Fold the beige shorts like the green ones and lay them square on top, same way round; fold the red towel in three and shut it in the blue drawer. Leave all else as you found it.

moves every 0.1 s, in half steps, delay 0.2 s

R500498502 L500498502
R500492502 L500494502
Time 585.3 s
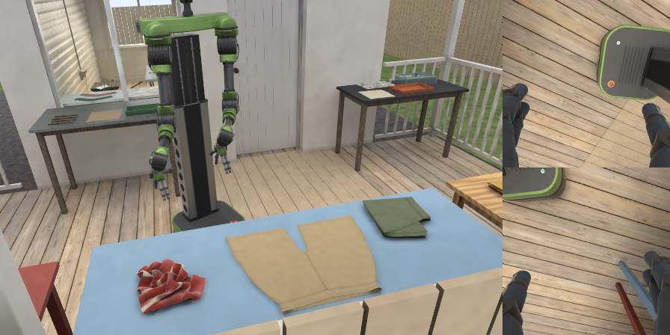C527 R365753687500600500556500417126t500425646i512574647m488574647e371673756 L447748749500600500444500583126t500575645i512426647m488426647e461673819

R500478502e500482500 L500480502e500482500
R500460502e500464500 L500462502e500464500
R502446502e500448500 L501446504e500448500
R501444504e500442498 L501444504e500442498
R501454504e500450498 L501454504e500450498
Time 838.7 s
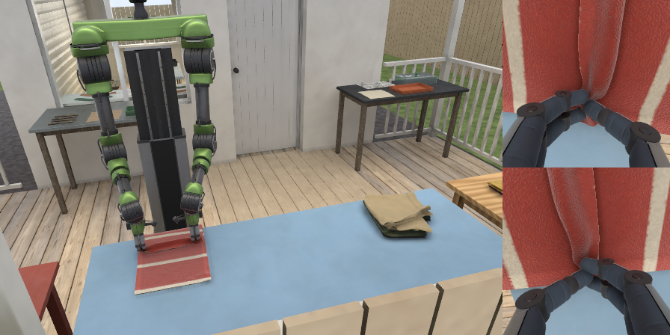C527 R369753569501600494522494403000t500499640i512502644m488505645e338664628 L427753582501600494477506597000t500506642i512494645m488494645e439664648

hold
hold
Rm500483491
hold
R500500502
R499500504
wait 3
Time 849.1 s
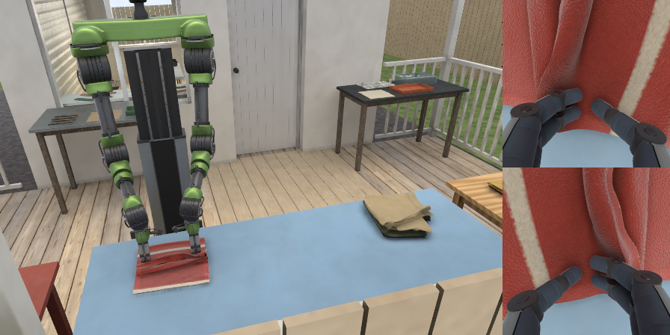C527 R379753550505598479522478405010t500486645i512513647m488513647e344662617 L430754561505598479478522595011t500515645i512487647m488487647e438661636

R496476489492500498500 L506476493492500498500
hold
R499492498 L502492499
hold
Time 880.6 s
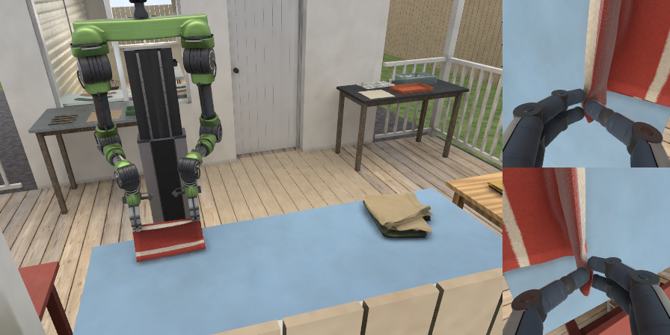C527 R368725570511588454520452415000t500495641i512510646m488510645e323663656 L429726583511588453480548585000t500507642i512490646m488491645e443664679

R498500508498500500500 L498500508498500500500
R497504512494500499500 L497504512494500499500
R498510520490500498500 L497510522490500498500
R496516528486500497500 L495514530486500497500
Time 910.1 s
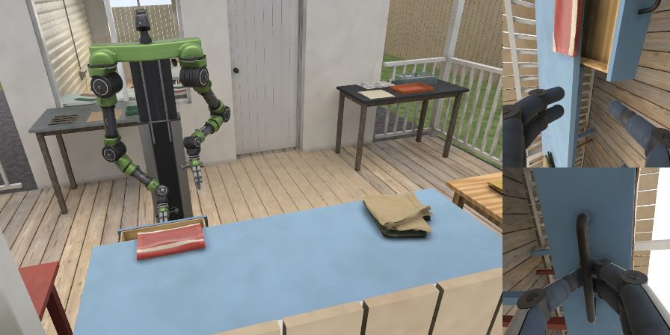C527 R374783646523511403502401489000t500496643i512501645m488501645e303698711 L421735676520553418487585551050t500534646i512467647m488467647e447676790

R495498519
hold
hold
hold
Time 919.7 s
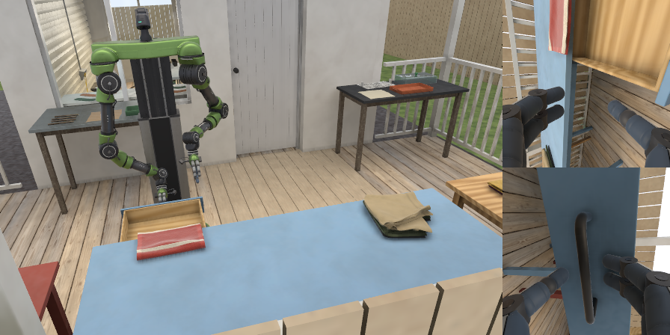C527 R363783694522520405505402481039t500471645i512528647m488528647e293697718 L417735693520553418487585551050t500534646i512467647m488467647e443676807

R497498503504500501500i500499500m500499500
R496496509510500502500t500501500 L500500498
R495496513518500504500 L499500496
R496494518523500505500 L500500492500502500500
R494492517531500507500 L500500490
R496488518535500508500 L501500486
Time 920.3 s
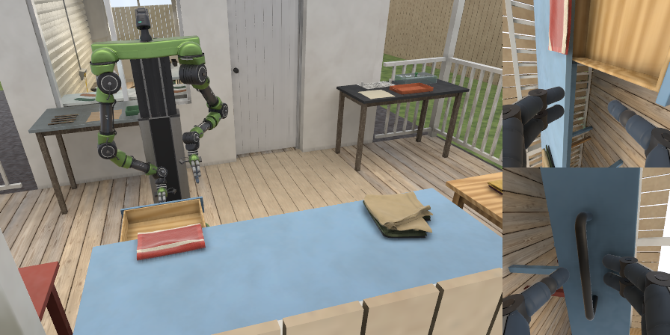C527 R362783695522525406506403476038t500472645i512527647m488527647e291697718 L417735692520553418487585551050t500534646i512467647m488467647e443676807

R494476517539500509500 L500500484498502500500
R496462516541500508500t500499501i500501500m500501500 L498500481t500501500i500499500
R496446509536500506500 L497500479496500499500
R495434503528500504500t500498500i500502499m500502499 L497500479496500499500m500499500
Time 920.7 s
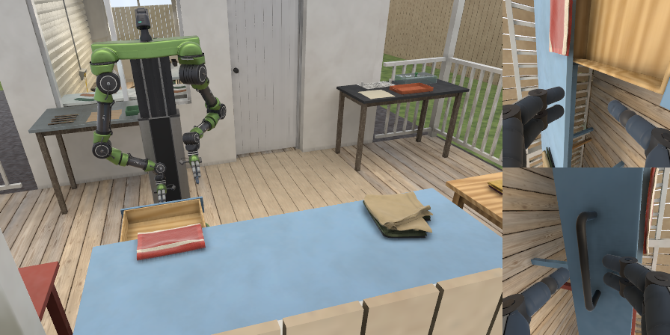C527 R362781698520543412510410458038t500472645i512527647m488527647e284695717 L417735690519553417488585551050t500534646i512467647m488467647e440677807

R495422497 L497500477494500499500t500501500
R494412492508500502500t500498500i500502500m500502500 L497502477t500502500i500499500m500498500
R491410488 L496502474494500499500
R490414483t500497500i500503500m500503500 L496502474t500502500i500498500m500498500
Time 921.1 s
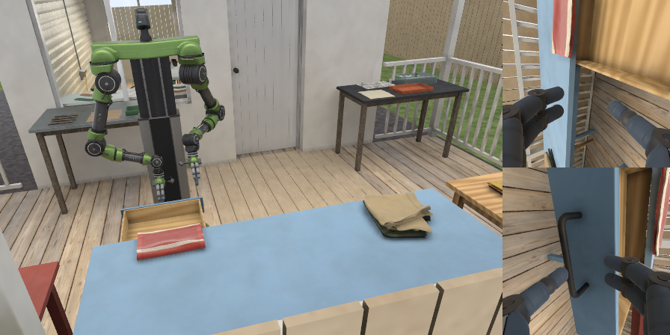C527 R361772698519556419513417445041t500470645i512528646m488529646e276692719 L417735687519551416488586549052t500535646i512466646m488466647e438679805

R489424475498500500500t500498500 L495504470494500499500
R489434467494500499500t500497500i500504500m500504500 L495504468494500499500t500502500i500498500m500498500
R489442452490502498500 L494506464492500498500t500501500
R486448439486502497500t500496500i500504500m500503500 L495506460t500502500i500498500m500498500
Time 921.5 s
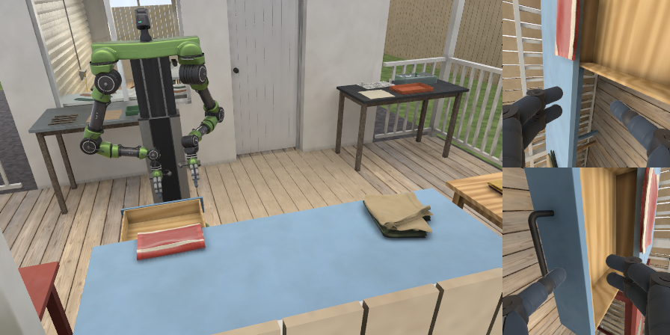C527 R359759696519557420513418445046t500468646i512531646m488531646e269690720 L416736683520548415489588547055t500537646i512465646m488465646e437681802

R486452427486500497500t500497500 L496508456492500498500
R487456417486500497500t500496500i500503500m500504500 L496508454t500502500i500498500m500498500
R488462411486500497500m500503500 L494510454492500498500i500498500
R491470407486500499500t500497500i500503500m500503500 L495512452492500498500t500502500i500498500m500498500
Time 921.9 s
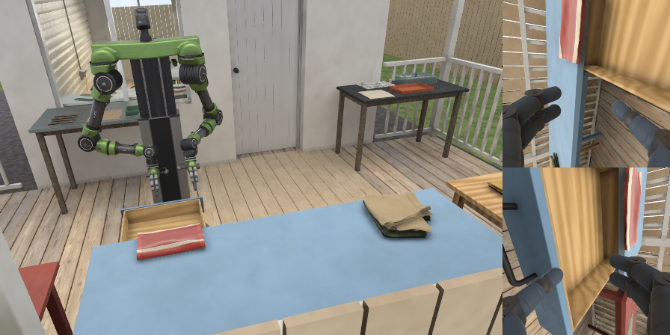C527 R358751686520552417511414450053t500464646i512535646m488534647e265688726 L415737676520545413490589544059t500539646i512463646m488463646e434684798

R495480408486500499500m500502500 L495514450492500498500t500501500
R498488411486500497500t500498500i500503500m500502500 L495514450492500498500t500501500i500498500m500498500
R499498416486500497500m500502500 L495518450492500498500t500501500
R501504416486500497500t500498500i500502500m500502500 L493522449490500498500
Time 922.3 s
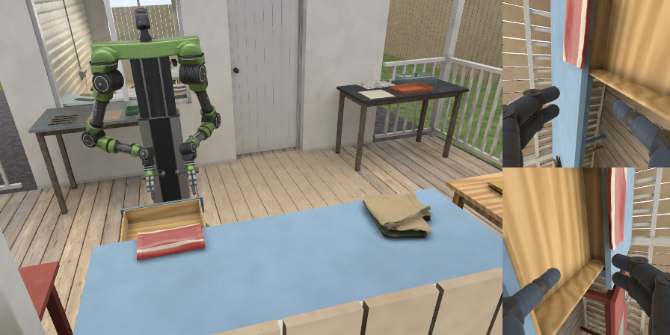C527 R356746672520546413511411455059t500461646i512538646m488537647e266687739 L415738669520541411491591540062t500540646i512461646m488461646e432688793

R505510417486500497500 L493526449490500498500t500501500i500499500m500499500
R508514415486500497500t500498500i500502500m500502500 L493530449488500497500t500502500i500498500m500498500
R508518415486500497500t500499500i500501500 L493534449490500498500
R508522415486500497500t500499500i500502500m500502500 L494538447490500498500
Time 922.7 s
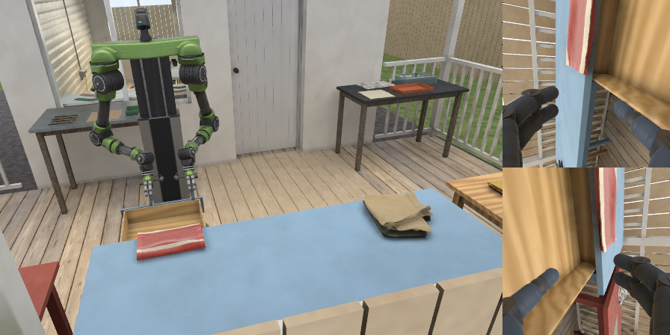C527 R357747661521540411509408461063t500459646i512539646m488539647e274689747 L414741662521537410491593536064t500541646i512460646m488460646e429691787

R508524415486500497500t500499500i500501500 L494540445490500498500
R509526416486500497500t500498500i500502500m500502500 L494542445488500497500t500501500i500499500m500499500
R510526414486500497500 L495540443488500497500
R512528414488500497500t500498500i500502500m500502500 L497540442488500497500t500502500i500498500m500498500
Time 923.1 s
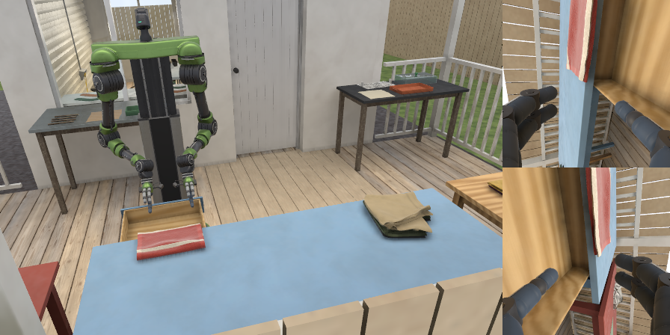C527 R358750646522532408507405468065t500458646i512541646m488541647e284692748 L413747653522531408493595530067t500542646i512459646m488459646e427694780

R511528416488502497500 L500538440490500498500t500501500
R513528419488502497500 L502538439490500498500
R512526421488500497500 L503536435490500498500
R512526421490500498500 L504532431492500498500
